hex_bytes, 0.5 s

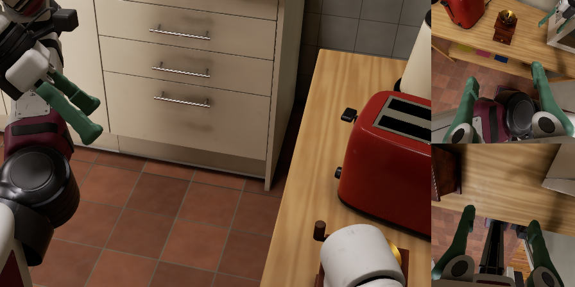R 145 727 418, 0 100 0, -25 0 -97, 100. L -166 567 708, 67 73 -13, 18 -33 -93, 100. Camera 934, 1 65 76, 100 -1 0

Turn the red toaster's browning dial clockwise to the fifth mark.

8017FC802800800800000B3E9049228817C292C82A
